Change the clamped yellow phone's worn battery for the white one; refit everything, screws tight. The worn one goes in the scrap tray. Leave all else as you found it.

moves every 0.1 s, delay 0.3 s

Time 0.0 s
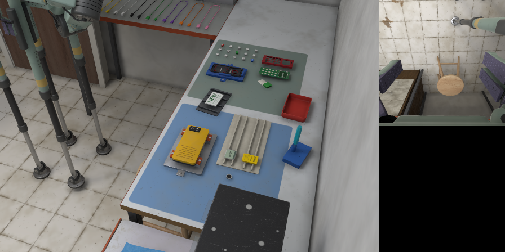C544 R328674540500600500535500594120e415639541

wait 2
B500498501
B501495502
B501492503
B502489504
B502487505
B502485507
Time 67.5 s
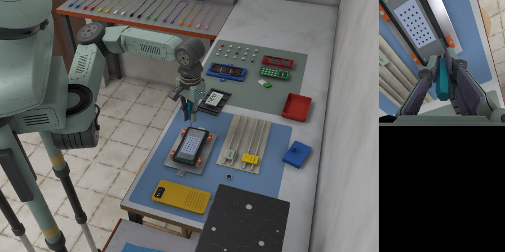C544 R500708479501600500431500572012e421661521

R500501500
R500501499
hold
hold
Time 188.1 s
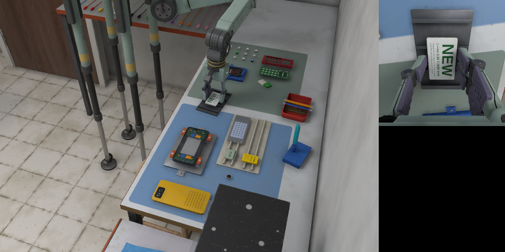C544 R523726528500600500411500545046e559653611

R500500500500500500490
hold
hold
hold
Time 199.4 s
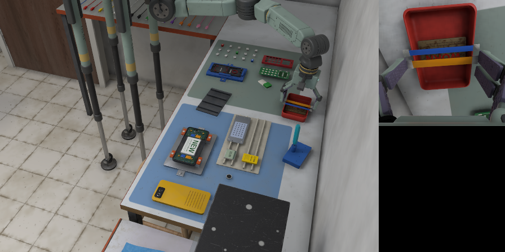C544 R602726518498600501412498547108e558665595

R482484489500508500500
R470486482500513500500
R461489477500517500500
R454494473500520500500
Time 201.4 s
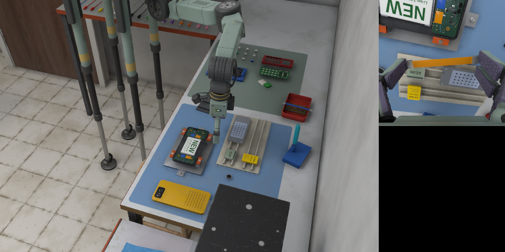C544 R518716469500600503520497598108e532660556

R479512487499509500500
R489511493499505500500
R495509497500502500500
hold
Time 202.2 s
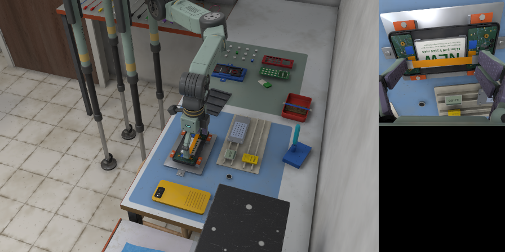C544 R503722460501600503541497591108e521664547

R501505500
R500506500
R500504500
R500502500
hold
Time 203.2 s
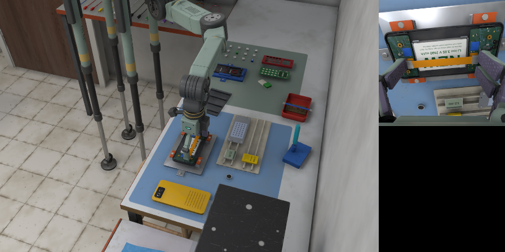C544 R503724460501600503541497591108e521665547

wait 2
R500495500
R502488501500499500504
R510483506500495500500
R521482511500490500500
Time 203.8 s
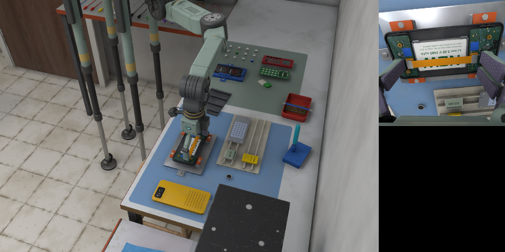C544 R503724460501600503541497591113e521665547

R534485518500484500500
R543490522500479500500
R550495526500476500500
R551498527499475501500
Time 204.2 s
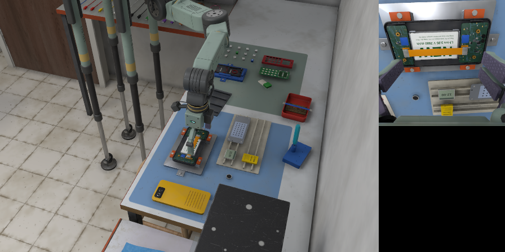C544 R509717463501600502531497595117e527661552

R550499527500476500500
R550500526500476500500
R551500526500476500500
R551500527500476500500
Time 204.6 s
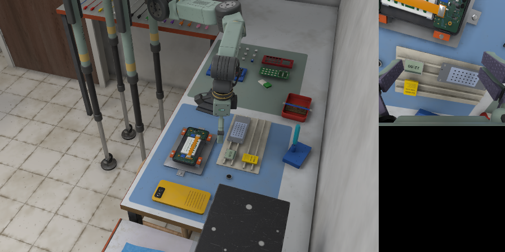C544 R527715473500600502501498600117e537660562

R550500526501476500500
R550500526501475500500
R550500526500476500500
R551500527500476500500
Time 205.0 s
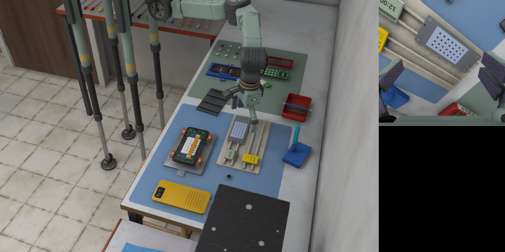C544 R552715486499600501462498592117e548659576

R550501527500476500500
R551502527500476500500
R547503525500477500500
R544505523501478500500
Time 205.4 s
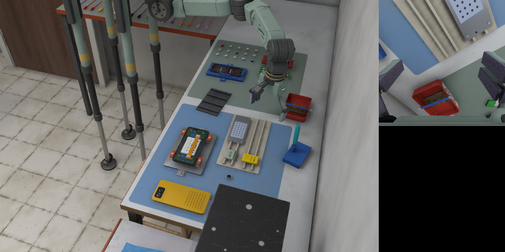C544 R570715495498600501435498576117e551659582

R536509519501482499500
R527511514500487499500
R516512508500493500500
R508510504500497500500
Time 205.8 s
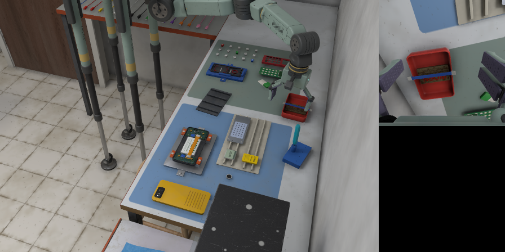C544 R593716507497600501411497546117e554661587

hold
R501501500
hold
hold
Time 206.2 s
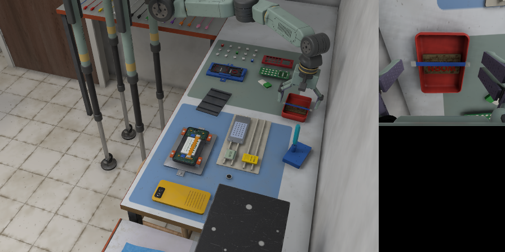C544 R599721510497600501407497538117e555663587

R500506500
R499511500
R500513500
R500510500
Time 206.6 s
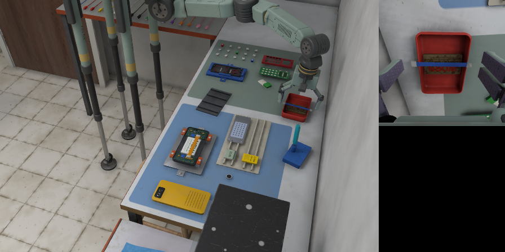C544 R599721510497600501407497538117e555664587

R500506500
hold
hold
hold
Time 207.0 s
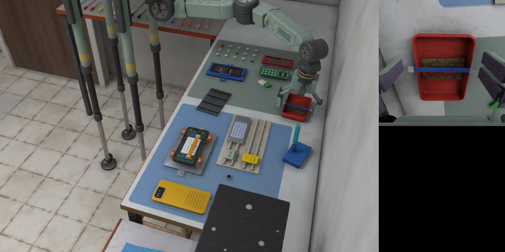C544 R599726510497600501407497538117e555666588

hold
R500499499
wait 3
R500500500500500500483
hold
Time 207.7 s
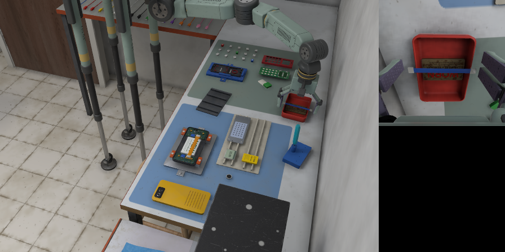C544 R599726510497600501407497538117e555666587

hold
hold
hold
hold
hold
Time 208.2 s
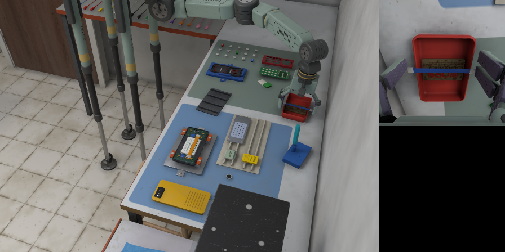C544 R599726510497600501407497538108e555666587

R500500500500500500490
hold
hold
hold
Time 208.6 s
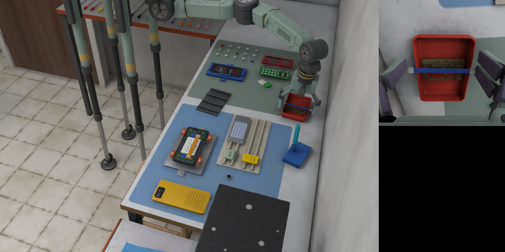C544 R599726510497600501407497538108e555666587

hold
R499495500
R498490500
R491486496500504500500
R481485492500508500500
R468486485500513500500
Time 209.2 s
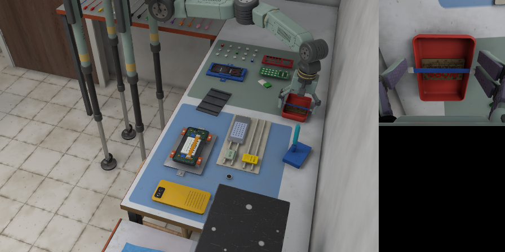C544 R599725510497600501407497538108e555666588

R460489482499517500500
R452493478499520500500
R450497477499521500500
R447498476499522501500e494494489
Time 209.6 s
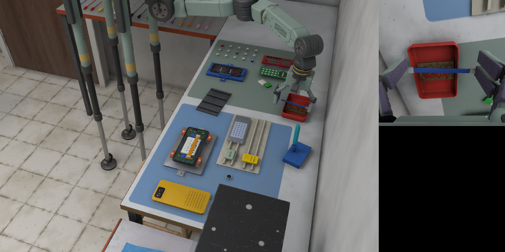C544 R589719505498600501414498551108e555661588

R448498476499522501500
R448498476499521500500
R449499477499521500500
R450499477499521500500
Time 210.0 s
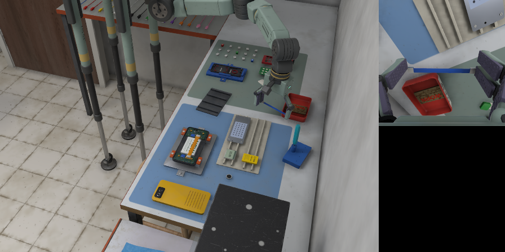C544 R570717497498600500430499572108e553659586

R448498476499522500500
R448498476499522500500
R449498477499521500500
R449499477499521500500
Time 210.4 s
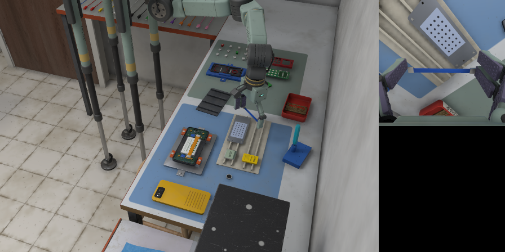C544 R546717486499600499460500592108e547658575

R448499476499522500500
R448500476499522500500
R450500477499521500500
R456502480499518499500
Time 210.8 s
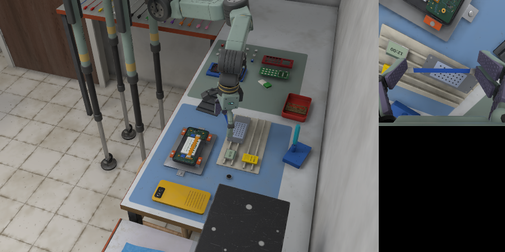C544 R524716476498600498491501600108e539659564

R461505482499516499500
R470509486499512500500
R479512490499509500500
R488512495499505500500
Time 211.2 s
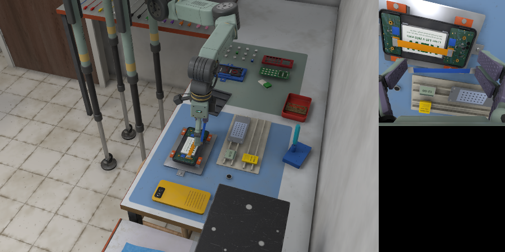C544 R505716468499600498517502598108e531660556

R495509498499502500500
R499504500
hold
R500500500
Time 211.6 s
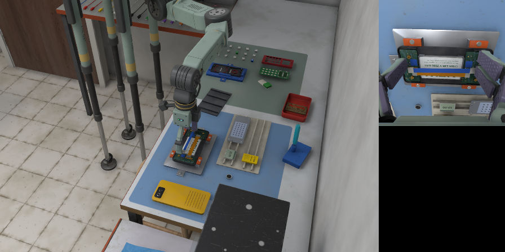C544 R495721463499600497531503595108e525662550

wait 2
R500503500
R500505500500501500500
R500506500
R500504500
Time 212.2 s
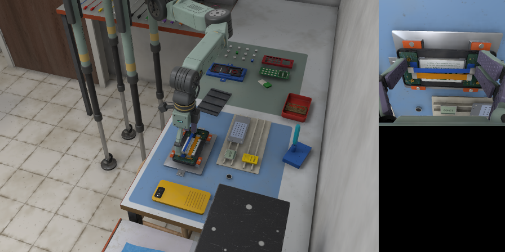C544 R495722463499600497531503595108e526663551

R500502500
hold
hold
R500501500500500500510
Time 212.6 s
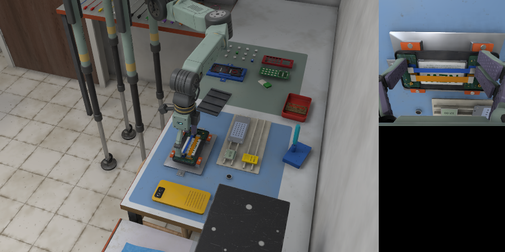C544 R495724463499600497532503595108e526664550

R500501500500500500505
hold
hold
hold
hold
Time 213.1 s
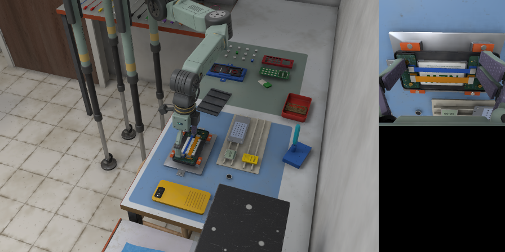C544 R495724463499600497532503595113e526664550

R501495500
R503490499501500500473
R507490498
R510494497502500499500
R511497496
R509497496502501499500
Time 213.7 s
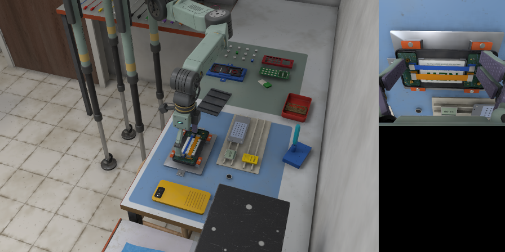C544 R496722463499600497532503595110e525663550

hold
R502500500
R501504500
R500507500
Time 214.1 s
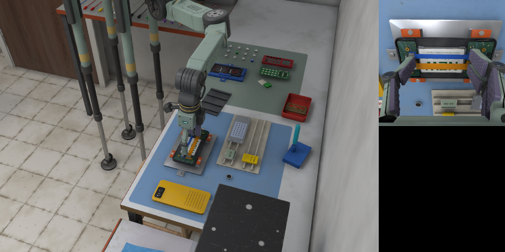C544 R500720462500600500533500594086e523663549

R500509500
R500510500
R500512500
R500515500
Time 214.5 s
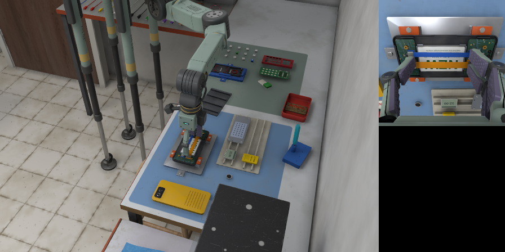C544 R500722462500600500533500594086e523663549

hold
R501514500500499500497
R501511500500500500506
R501507500
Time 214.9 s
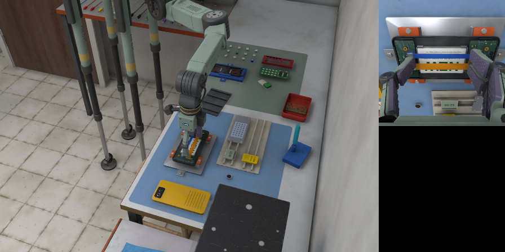C544 R500722462500600500533500594088e523664549

R501501500500500500509
R501495500500500500510
R500492500
R499492500
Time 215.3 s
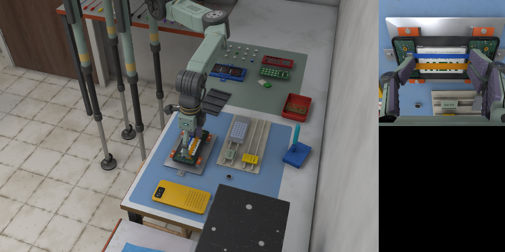C544 R500722462500600500533500594086e523664549

R500495500
hold
hold
hold
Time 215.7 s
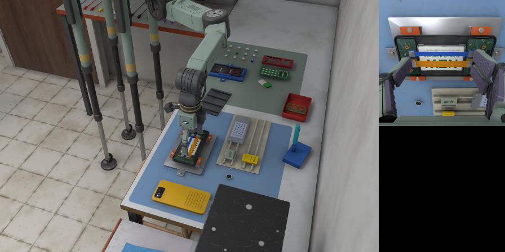C544 R500720462500600500533500594096e523662549

R501496500500498500500
R504492502500496500471
R511491506500489500500
R519493511500480500500
R528495516500471501500
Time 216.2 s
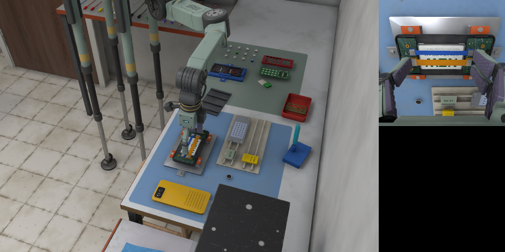C544 R500719462500600500532500595096e523662549

R534497520500464501500
R541498524500457500500
R545499526501453500500
R546500526501452500500
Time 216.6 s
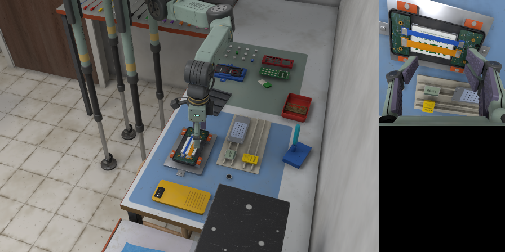C544 R508715466500600500505500600074e529659554

R542502525500454500500
R538503522500459500500
R533505519500465500500
R525507514500473500500
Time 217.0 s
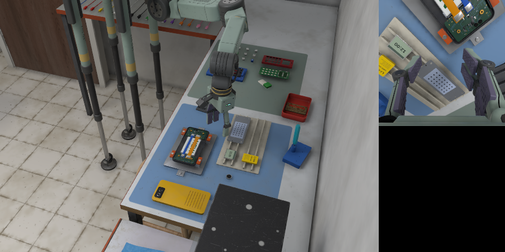C544 R526715476500600500443500582067e540657565

R518509511500480500500
R511510507501488500500
R505509503501494500500
R502505500
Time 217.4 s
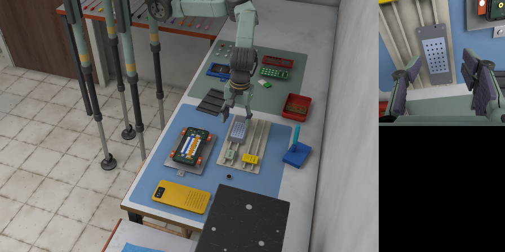C544 R540717484500600499410500543067e546656575

R501501500
hold
R500500500
R500501500
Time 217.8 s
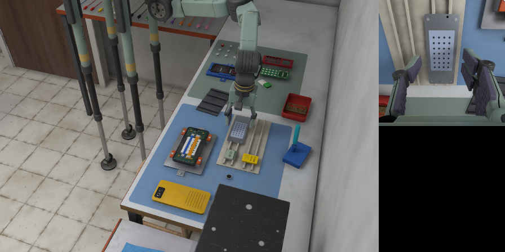C544 R543720486500600500405500531067e548657576

R500504500
R500507500
R500511500
R500514500
R500512500
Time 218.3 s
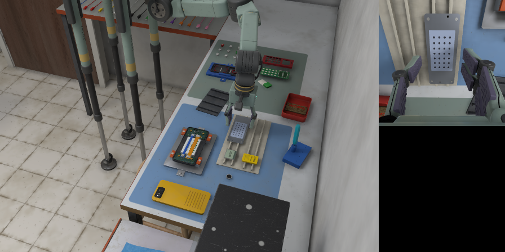C544 R543721486500600500405500532067e548658576

R500509501
hold
R500501500
hold
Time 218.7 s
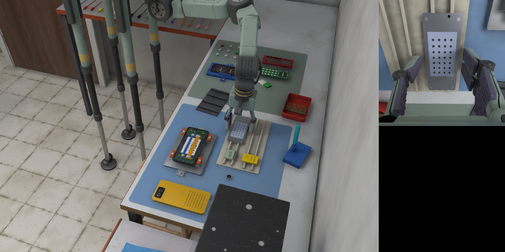C544 R543726486500600500405500532067e548660576

R500500500500500500480
R500500500
hold
hold
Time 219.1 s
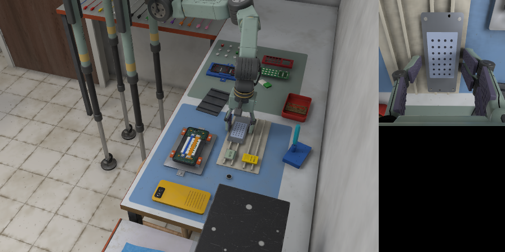C544 R543727486500600500405500532067e548660576

hold
hold
hold
R500500500500500500490
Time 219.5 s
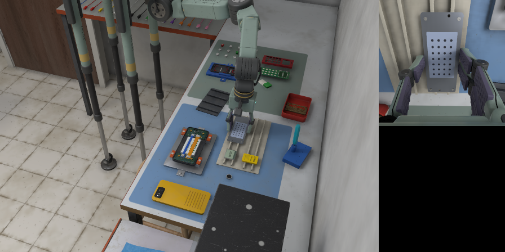C544 R543727486500600500405500532055e548660576

hold
hold
hold
hold
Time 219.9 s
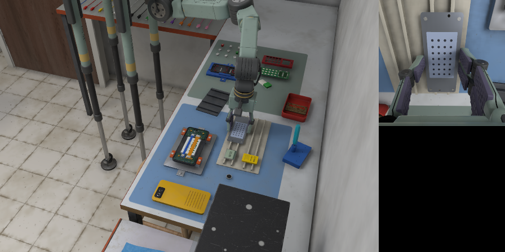C544 R543727486500600500405500532055e548660576

R500496500
R499491500
R495484497
R488480493
R476480487
R465483481
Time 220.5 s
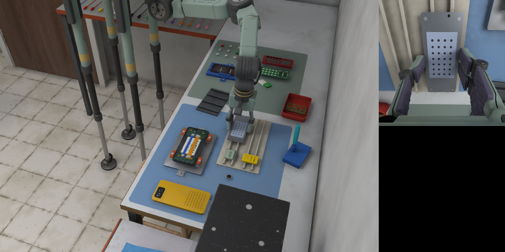C544 R543725486500600500405500532055e548659576

R457487476
R453491474
R452494473500501500500
R453497474
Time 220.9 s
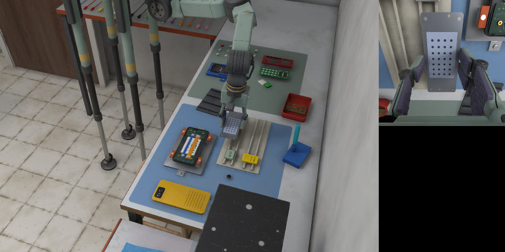C544 R532716480500600500405500532055e541655568

R457500476
R464503480
R473507485
R482511490
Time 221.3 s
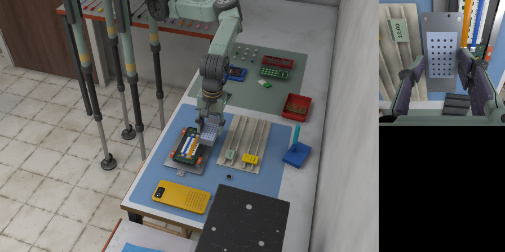C544 R514714470500600501405500533055e532655558

R490511494
R496508498
R499505500
hold
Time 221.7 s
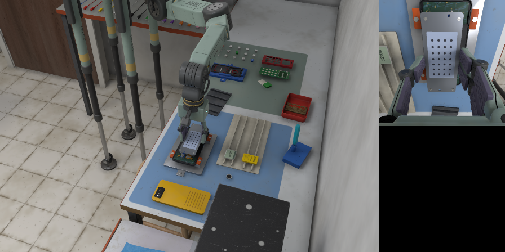C544 R501718463500600501405500533055e523658550

hold
hold
R500501500
R500503500
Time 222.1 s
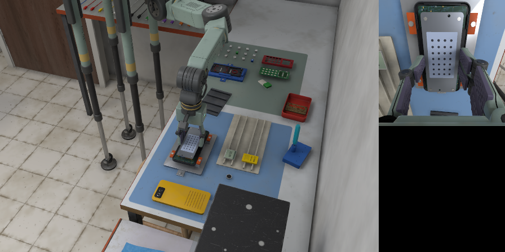C544 R501719463500600500405500533055e524659550

R500503500
hold
hold
R500501500
R500503500
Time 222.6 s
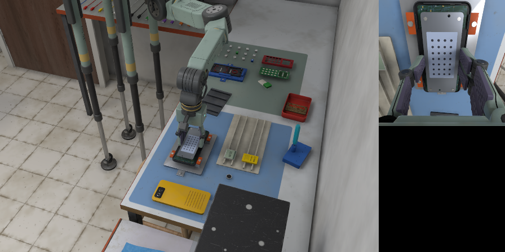C544 R501720463500600501405500533055e524659550

R500504500
R500503500
R500501500
hold
hold
